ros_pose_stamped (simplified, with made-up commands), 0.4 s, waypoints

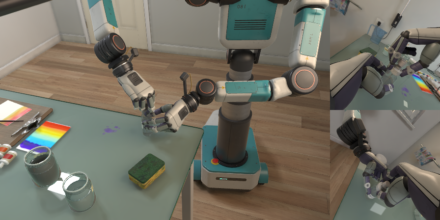R 434 -354 104, 0 0 -100, 57 82 0, 19, tips 19 27 122, 24 63 123, 7 58 122, -8 28 65, -17 31 57. L 435 -350 59, 0 -94 -34, -100 0 0, 29, tips 16 -21 123, 24 -64 123, 6 -65 123, -8 -29 64, -17 -31 57. Camera 1131 -188 637, -79 -12 -60, -11 99 -5
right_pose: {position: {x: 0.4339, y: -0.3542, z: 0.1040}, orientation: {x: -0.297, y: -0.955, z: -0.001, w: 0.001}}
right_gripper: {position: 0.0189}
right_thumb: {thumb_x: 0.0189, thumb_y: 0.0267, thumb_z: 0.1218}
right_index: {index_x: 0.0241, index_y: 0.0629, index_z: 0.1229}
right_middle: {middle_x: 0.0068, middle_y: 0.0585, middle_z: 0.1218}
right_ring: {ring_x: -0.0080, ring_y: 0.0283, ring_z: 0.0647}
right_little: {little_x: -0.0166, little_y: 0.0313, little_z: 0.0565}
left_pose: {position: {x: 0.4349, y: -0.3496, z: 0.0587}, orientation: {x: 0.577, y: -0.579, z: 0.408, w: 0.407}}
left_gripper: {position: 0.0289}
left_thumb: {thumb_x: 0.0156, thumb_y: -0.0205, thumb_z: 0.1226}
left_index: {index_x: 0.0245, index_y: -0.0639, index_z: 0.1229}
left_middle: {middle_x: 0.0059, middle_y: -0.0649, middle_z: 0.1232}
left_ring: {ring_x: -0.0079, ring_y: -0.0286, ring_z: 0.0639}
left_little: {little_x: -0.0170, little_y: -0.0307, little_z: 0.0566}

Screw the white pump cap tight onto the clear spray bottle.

right_pose: {position: {x: 0.4335, y: -0.3534, z: 0.1031}, orientation: {x: -0.291, y: -0.957, z: 0.002, w: 0.003}}
right_gripper: {position: 0.0066}
right_thumb: {thumb_x: 0.0192, thumb_y: 0.0260, thumb_z: 0.1217}
right_index: {index_x: 0.0239, index_y: 0.0639, index_z: 0.1229}
right_middle: {middle_x: 0.0063, middle_y: 0.0588, middle_z: 0.1219}
right_ring: {ring_x: -0.0070, ring_y: 0.0283, ring_z: 0.0647}
right_little: {little_x: -0.0156, little_y: 0.0313, little_z: 0.0565}
left_pose: {position: {x: 0.4363, y: -0.3502, z: 0.0564}, orientation: {x: 0.584, y: -0.577, z: 0.402, w: 0.406}}
left_gripper: {position: 0.0139}
left_thumb: {thumb_x: 0.0197, thumb_y: -0.0600, thumb_z: 0.1063}
left_index: {index_x: 0.0212, index_y: -0.0451, index_z: 0.1171}
left_middle: {middle_x: 0.0051, middle_y: -0.0458, middle_z: 0.1149}
left_ring: {ring_x: -0.0077, ring_y: -0.0289, ring_z: 0.0624}
left_little: {little_x: -0.0162, little_y: -0.0308, little_z: 0.0579}
